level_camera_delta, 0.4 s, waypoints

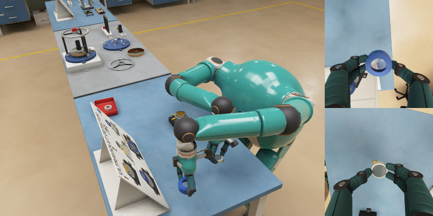R 177 774 745, 0 100 -1, -80 0 -59, 29, tips 0 -24 145, 12 23 147, -12 22 147. L 43 723 574, 1 100 0, 22 0 -98, 47, tips 0 33 145, 12 -31 147, -12 -31 146. Base. Camera 861, -3 58 81, 100 5 0

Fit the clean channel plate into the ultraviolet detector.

R455484611502465500485t500513495i500489497m500489497 L500500500500500500485t500470490i500526490m500524493
